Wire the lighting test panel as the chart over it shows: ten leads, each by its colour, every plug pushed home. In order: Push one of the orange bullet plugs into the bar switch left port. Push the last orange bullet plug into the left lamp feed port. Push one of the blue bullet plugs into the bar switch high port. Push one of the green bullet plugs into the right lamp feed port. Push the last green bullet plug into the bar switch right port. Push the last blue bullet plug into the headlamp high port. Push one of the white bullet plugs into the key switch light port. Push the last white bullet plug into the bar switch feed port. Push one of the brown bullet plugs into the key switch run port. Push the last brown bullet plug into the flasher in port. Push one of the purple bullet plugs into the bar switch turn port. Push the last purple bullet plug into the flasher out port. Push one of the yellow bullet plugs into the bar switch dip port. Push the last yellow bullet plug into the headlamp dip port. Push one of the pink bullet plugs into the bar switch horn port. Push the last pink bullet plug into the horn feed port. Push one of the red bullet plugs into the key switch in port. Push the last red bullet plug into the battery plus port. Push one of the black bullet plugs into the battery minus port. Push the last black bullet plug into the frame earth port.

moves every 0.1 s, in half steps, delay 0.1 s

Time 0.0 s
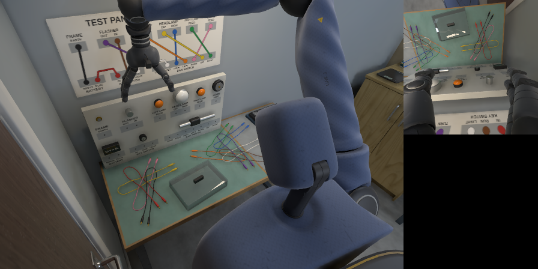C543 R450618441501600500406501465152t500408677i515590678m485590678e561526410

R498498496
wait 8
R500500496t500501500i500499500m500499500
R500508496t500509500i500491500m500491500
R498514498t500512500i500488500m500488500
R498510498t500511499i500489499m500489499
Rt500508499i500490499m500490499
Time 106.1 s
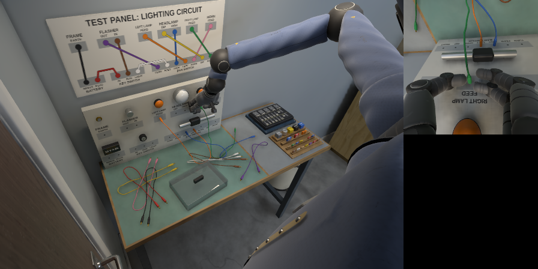C543 R503674490481585550407500463015t500480658i515520660m485517660e619556455

R502492492
R504486486
R511476476496500498500
R525468465492500496500e524480493
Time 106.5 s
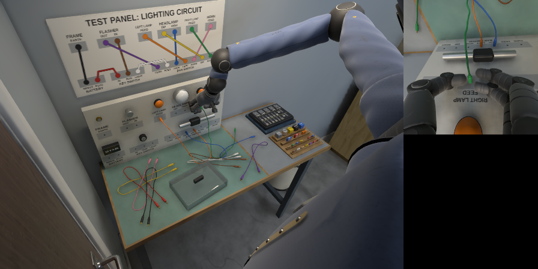C543 R504673489481585550407500464015t500480659i515518660m485517660e620556455

R547468465486500494500
R571476466476502491500
R583492462466504487500
R583508452460508483500e536498491
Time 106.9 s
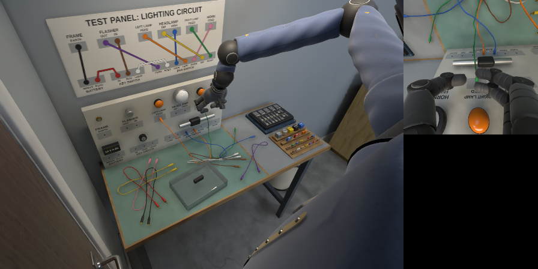C543 R516667481485592537407499464015t500480659i515518660m485517660e632552452

R575520444456512483500e518502496
R567528444458516485500e516514498
R569540472472518491500e534522493
R576548508488518496500
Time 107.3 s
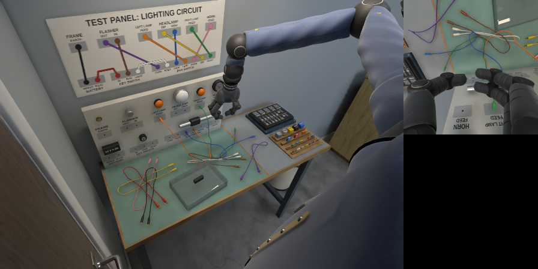C543 R533673469497600509404500474015t500480659i515518660m485517660e639553450

R585552538500516500500
R585556554510516502500
R578560560512518502500e552532483
R562562562510518500500e532526489
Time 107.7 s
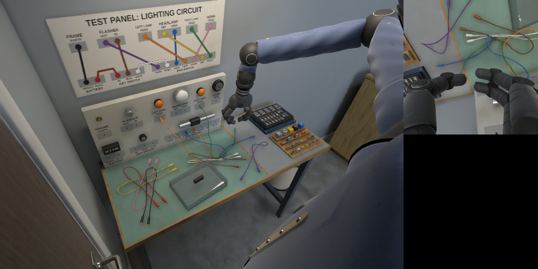C543 R551686479498599511401499486015t500480659i515518660m485517660e652561446

R534570565506516500500e494530504
R508580568498518500500
R490586568494518500500
R480586565492516500500
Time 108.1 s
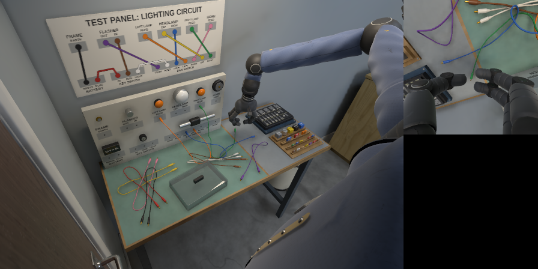C543 R558703494500599511400500500015t500480659i515518660m485517660e645568449

R479576551492514500500
R485564532496510500500e440538518
R490542514500504502500e466526509
R496522502e484516504
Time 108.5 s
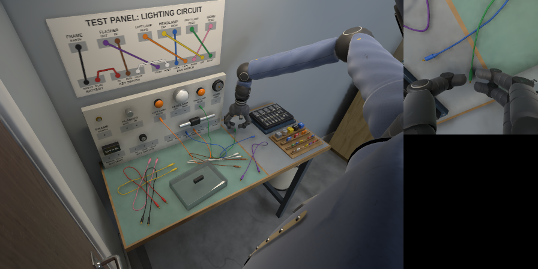C543 R555720504501600505400501509015t500480659i515518660m485517660e634575453

R498508496
R498500496500500500500
hold
hold
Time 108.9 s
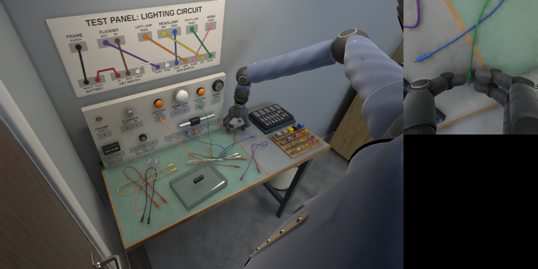C543 R554722505501600505400500509015t500480659i515518660m485517660e633576453

R500506496
R502514496500502500500
R502518496
R502516498
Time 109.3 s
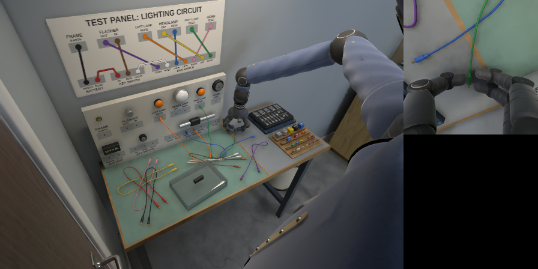C543 R554724505501600505400500510015t500480659i515518660m485517660e632577453

R500514498
R500510496
R500504496
R502504496t500504500i500497501m500496500
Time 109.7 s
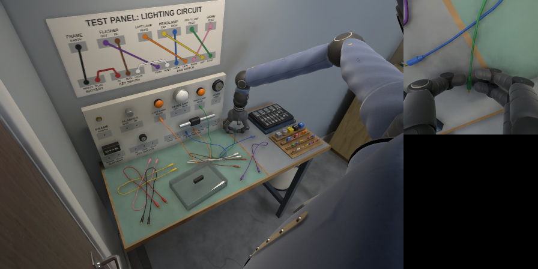C543 R554727505501600505401500510014t500481658i515517659m485517660e631579453

Ri500496501m500495500
Rt500504500
Rt500503500i500496501m500495500
Rt500503500i500496501m500495500
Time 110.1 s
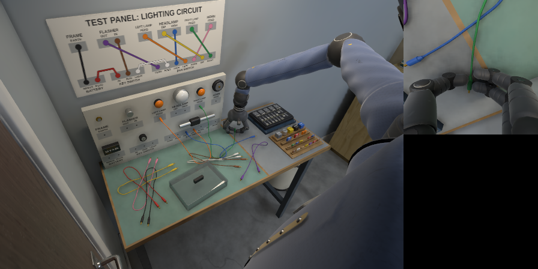C543 R554728505500600505401500510006t500485658i515514659m485513660e631579453

Rt500498501m500495500
Ri500496501m500501500
Ri500496501
R504504496i500496501
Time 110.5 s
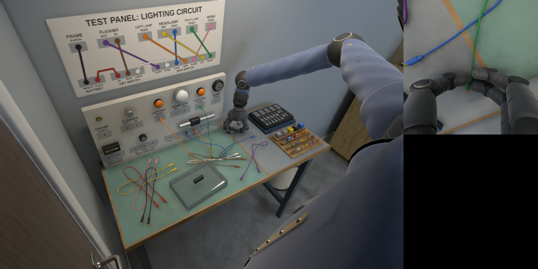C543 R554728505500600505401500510004t500484658i515510659m485511660e631579453

Ri500496501
Ri500496501
Ri500496501
Rt500500501i500499501
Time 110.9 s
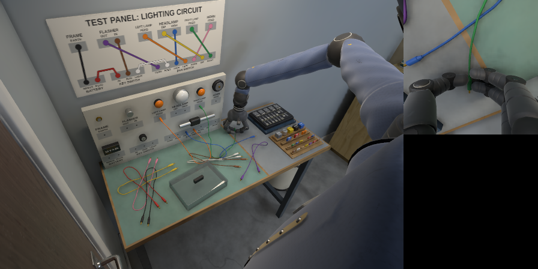C543 R554728505500600505401500510003t500484658i515506659m485512660e631579453

Rt500504499i500499500m500497499
hold
hold
Rm500497499
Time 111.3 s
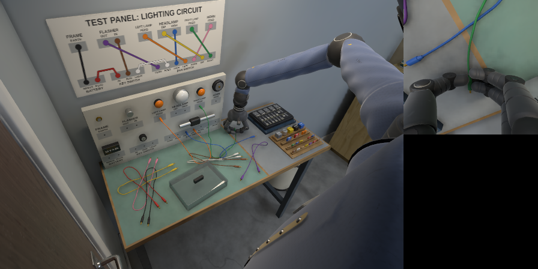C543 R554728505500600505401500510001t500485658i515506659m485512660e631579453

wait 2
R504498496
R504490494
R500470488504496498500
R495448478508490494500t500503499i500497499m500496499
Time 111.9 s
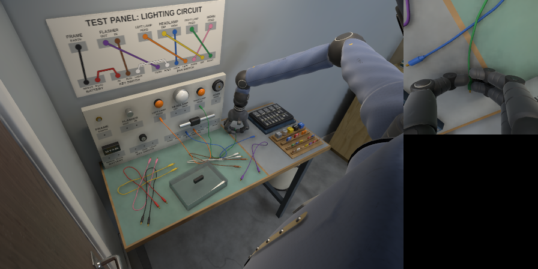C543 R554725504501600506400500509001t500486658i515506660m485511660e633578453

R487436456514478486500t500504498m500496498
R476438437521464479500i500496498e474458507
R460454437529456475500t500505498m500495498e456478511
R445474451535452475500t500506497i500496498e440506514
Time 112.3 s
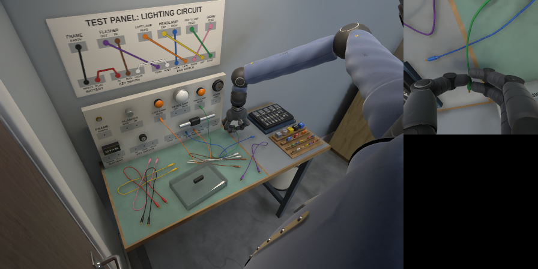C543 R550713493510597523402514486000t500486659i515505660m485511660e630570454

R431490480539452479500
R426498506538458483500t500507496i500495497m500494497
R437506524526472489500
R453510529516484496500t500508496i500494497m500493497
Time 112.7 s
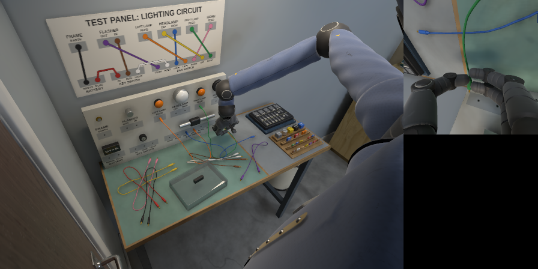C543 R536712493511587548412532464000t500486659i515505660m485511661e617572456

R473508525508492500500m500493496
R486506514t500509495i500494496m500492496
R494504504i500493496m500491496
Rt500510494m500491495
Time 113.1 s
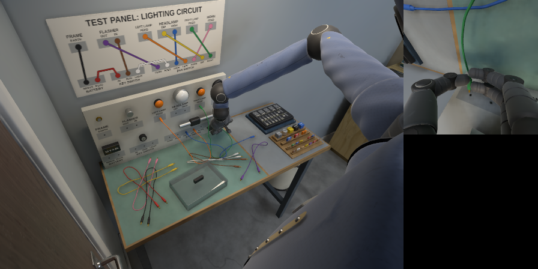C543 R531715499509584553414534461000t500486659i515505660m485511661e610574457

R500496498i500492496
Rt500511494m500490495
Rt500511493i500492495
hold
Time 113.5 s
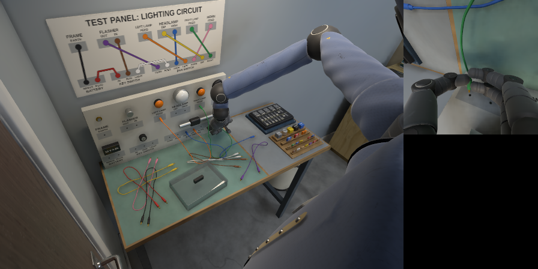C543 R531715499509584553414534461000t500486659i515504660m485510661e610574457

Rt500513492i500491494m500489494
hold
Ri500490494m500488494
hold
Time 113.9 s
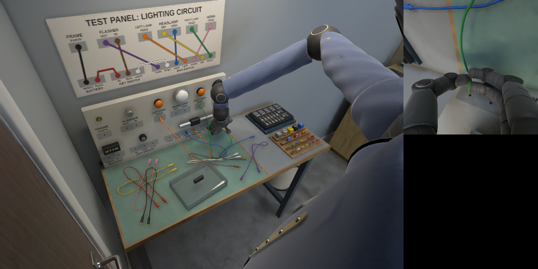C543 R531715499509584553414534461000t500487659i515504660m485510661e610574457

hold
hold
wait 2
R494494502
R488490508
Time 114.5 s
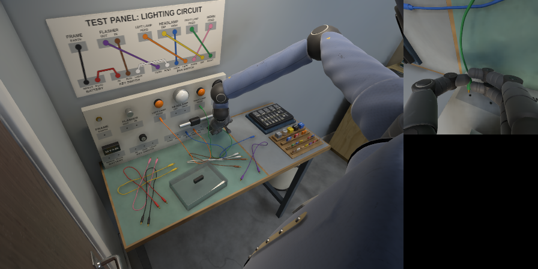C543 R530715500509584553414534461000t500487659i515504660m485510661e610574457

R488494508
R494498506
R496498506
R496498506502500500500t500516489i500488492m500486492
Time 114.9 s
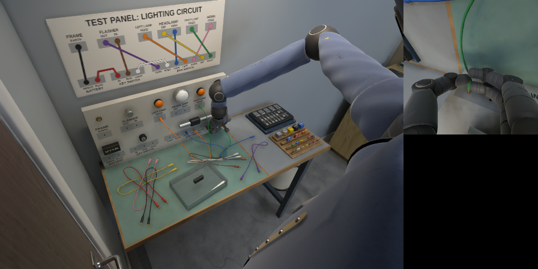C543 R529714501509584553415534461000t500487659i515504661m485510661e609575457

R496498508t500518488i500486491m500484491e492502500
R494496508t500519487i500485490m500483491e492498502
R494496508t500520487m500483491
Rt500520486i500485489m500483490
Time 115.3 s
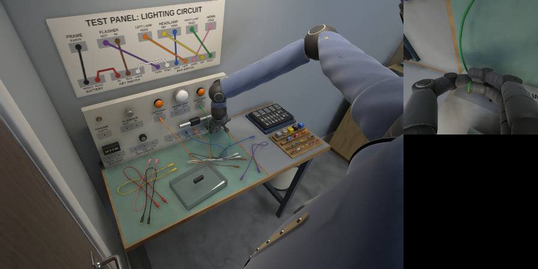C543 R529715502509584554415535461000t500487659i515503661m485510660e608574457

Rm500482490
Rt500521486i500484489
Rt500521485i500484488
R494490506502500502500
R494488504506498504500t500522484i500483488m500481489
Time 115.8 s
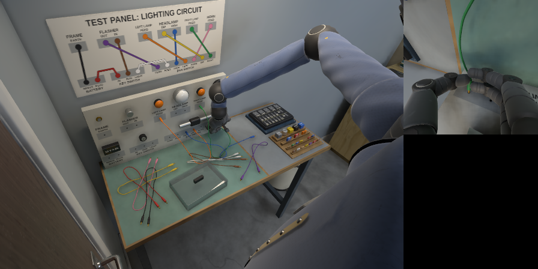C543 R529715502509583554415534461000t500487659i515503661m485510660e608574457

R492484504508496504500
R490476504510496506500t500523483i500483487m500480488e524508497
R488472502512500506500e526520499
R484470504512502506500t500524482i500481487m500478486e516518500
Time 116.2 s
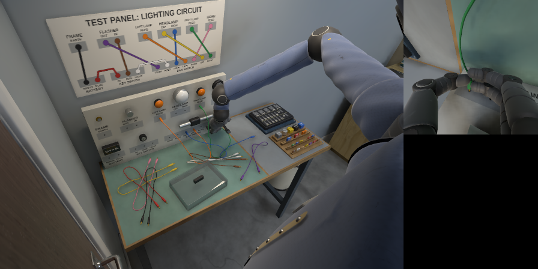C543 R529714502505581559415534461000t500488660i515503660m485511662e611575457

R480476509510504506500i500481487m500476484
R480482513506506504500t500525481
R480490517504508502500t500526480m500475483
R480494519504508502500t500526479i500481487
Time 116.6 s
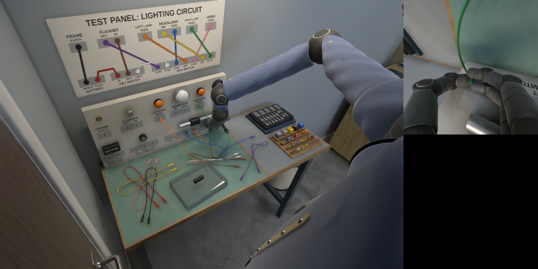C543 R527711503506578563413534466000t500487660i515502659m485511663e612578457

R482494516t500527479
hold
hold
R494494508
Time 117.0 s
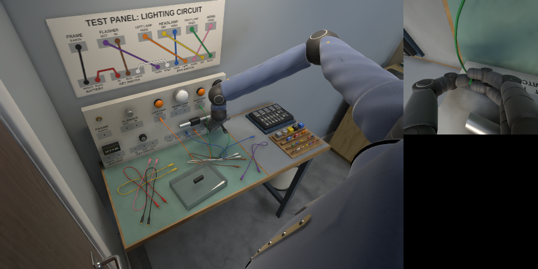C543 R527711503507577563412535468000t500487660i515501659m485511663e609579457

R500496500i500482487m500475483
R502496498t500520484i500489491m500482487
Rt500506494i500504498m500496494
Rt500495498i500515500m500506497
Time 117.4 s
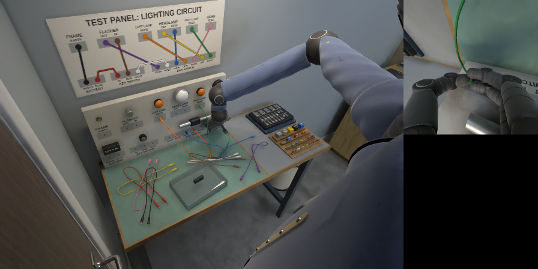C543 R527711503507577564412534468000t500487660i515503659m485511662e611579457

Rt500494499i500516501m500507498
R498494496t500493500i500516503m500508501
Rt500497500i500506501m500504501
Ri500501501
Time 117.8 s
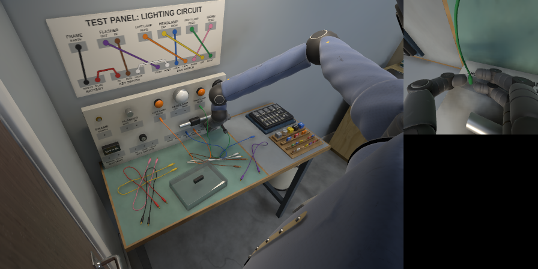C543 R527711503507577564411534468016t500480659i515520660m485518660e611579457

Ri500498500
R500492492
R500484484
R499470470496500498500
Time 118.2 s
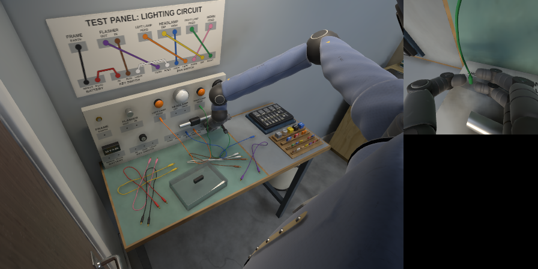C543 R527709501507577564411534468015t500480658i515518660m485518660e611578457

R503456460492500494500
R521448455486502490500e508468502
R543452459480504489500e520466497
R569472470476518491500e534478495
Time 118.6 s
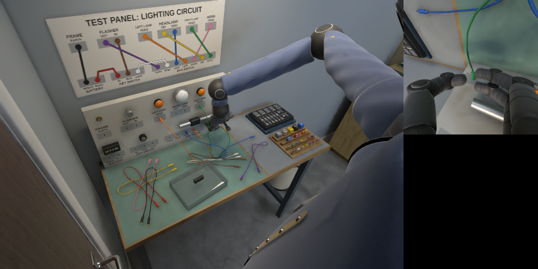C543 R531701494510581557413535466015t500481658i515518660m485518660e613574457

R591496478474534495500e532480497
R593512478472556503500
R587528474472574511500
R578528486476584519500e550514493
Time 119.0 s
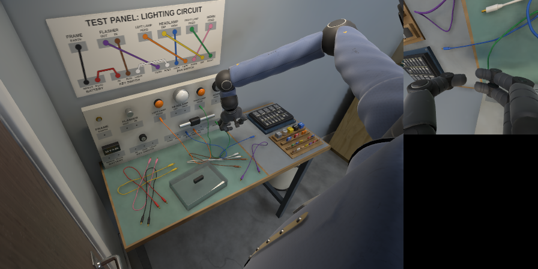C543 R550702488524591535405530489015t500481658i515518660m485518660e621569456

R572530500479588523500e562514486
R562528514483590526500e574530482
R557530523489590528500e583536476
R555530525497588530500e589534472
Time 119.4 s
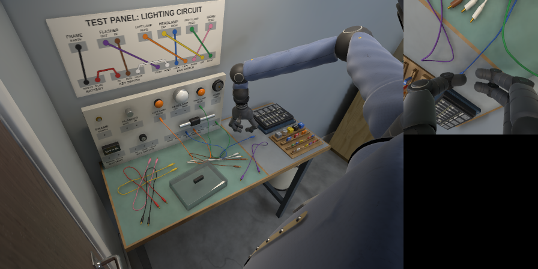C543 R564710488520598505414515549015t500481658i515518660m485518660e635573452

R553530523501582528500
R542534517503566524500
R530534511504548516500
R514528504504526508500
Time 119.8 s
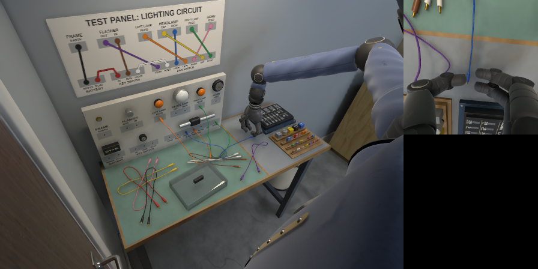C543 R574718493503600499453502588015t500481658i515518660m485518660e654580445

R502520500502508504500
R500510498
hold
hold
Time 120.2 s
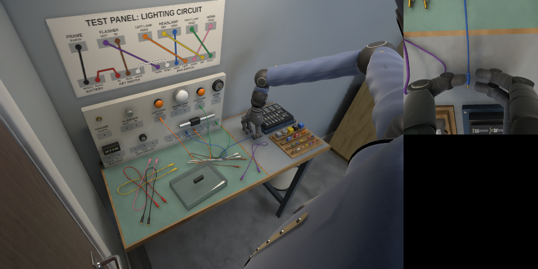C543 R575722494500600500460500591015t500481658i515518660m485518660e657583444

R500494496
hold
hold
R496496498
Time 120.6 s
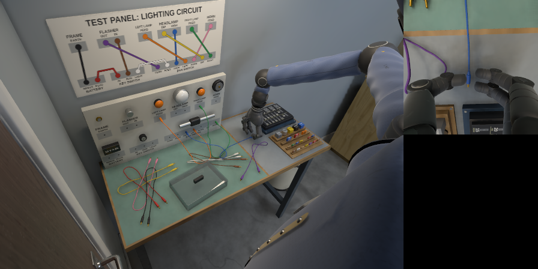C543 R576722493500600500459500591015t500481658i515518660m485518660e657583444

hold
hold
hold
R502506494500502500500
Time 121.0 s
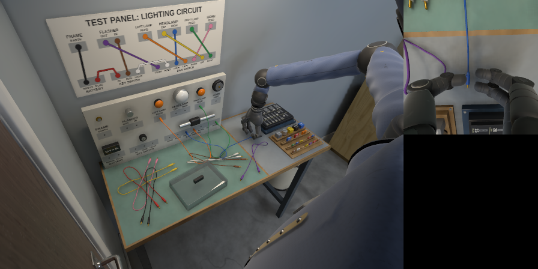C543 R575722494500600500459500591015t500481658i515518660m485518660e657583444

R504516490500504500500
R502518492
R500518496
R500516496
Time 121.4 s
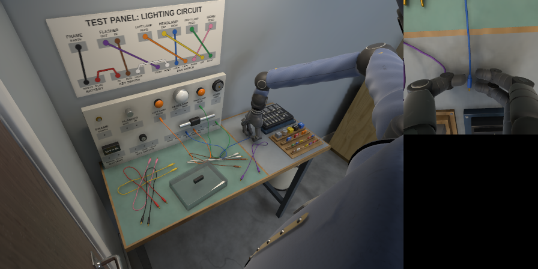C543 R576726493500600500461500592015t500481658i515518660m485518660e656584444

R500510498
R500504498
Rm500500501
R500504496t500504501i500496501m500496501
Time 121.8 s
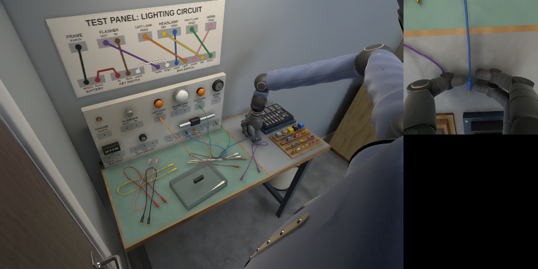C543 R576728493500600500461500592014t500481658i515517660m485518660e656585444

hold
R502506496i500495500m500495500
Rt500503500i500495500m500495500
Rt500503500i500495500
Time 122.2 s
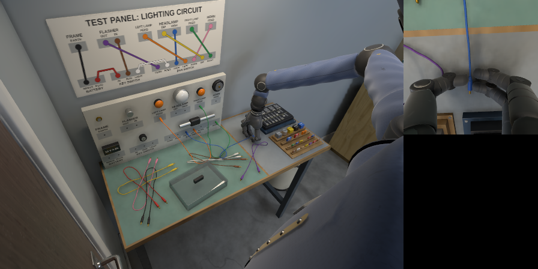C543 R575728493500600500461500592006t500485658i515513660m485513659e656585444

Rt500498501i500496501m500499501
Ri500496501m500501501
Ri500496501m500502501
Ri500496501
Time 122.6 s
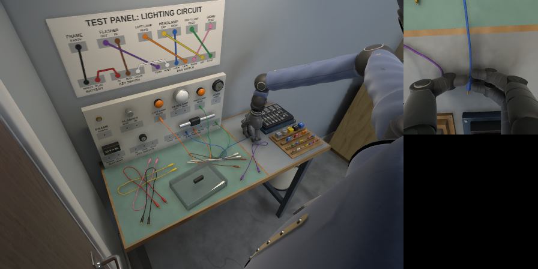C543 R575728493500600500461500592003t500484658i515508659m485511659e656585444

Ri500496501
Ri500496501
Rt500509496i500494497m500493497
Rt500518489i500488491m500486492
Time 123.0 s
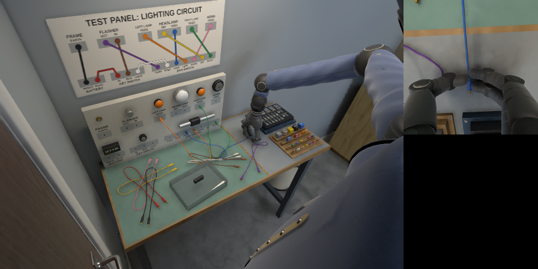C543 R575728493500600500461500592002t500484658i515505660m485512659e656585444

Rt500522486i500485489m500482490
Rt500519488i500486490m500484491
Rt500516490i500487492m500485493
Rt500514492i500489494m500487495
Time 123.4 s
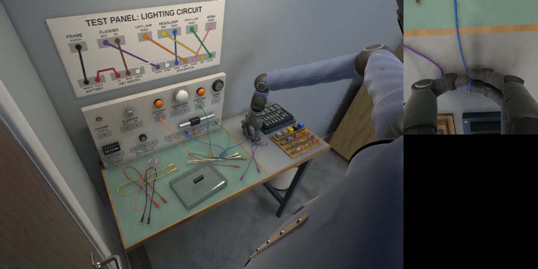C543 R575728493500600500461500592000t500488657i515504658m485511658e656585444

Rt500512494i500490495m500489496
Rt500510495i500492496m500490496
Rt500508496i500493497m500492497
Rt500506497i500495498m500493498
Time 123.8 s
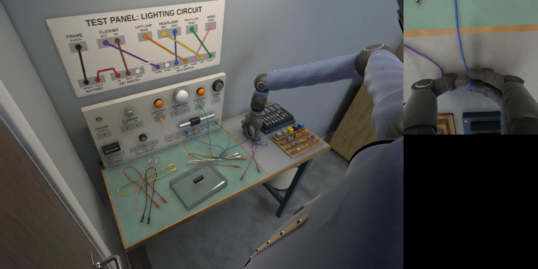C543 R576728493500600500461500592000t500487657i515504659m485511659e656585444

Rt500504499i500497499m500495499
R500502494t500502500i500499500m500497500
R500496494
R498480494500498500500
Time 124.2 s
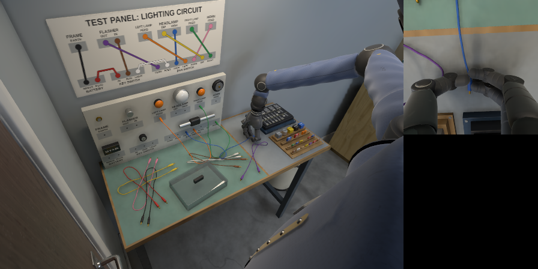C543 R576727493500600500461500592000t500487658i515505660m485511660e656585444

R496456490500496500500
R484428482500486500500i500497498m500496498
R465410473500472500500t500504498i500496498
R449404463500460500500t500505497m500495498e490466506
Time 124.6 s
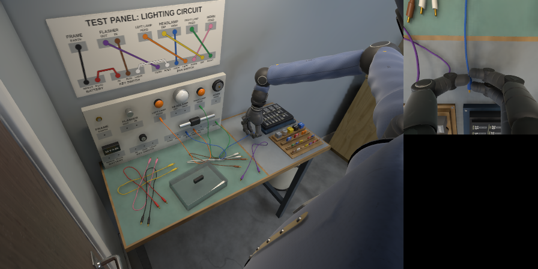C543 R573717490500600500454500589000t500486659i515505660m485511660e658582443

R439404456500452498500e480462511
R435406454500448498500t500506497i500495498e474462513
R435408452500448498500i500495497m500494497
R433410450500446498500t500507496
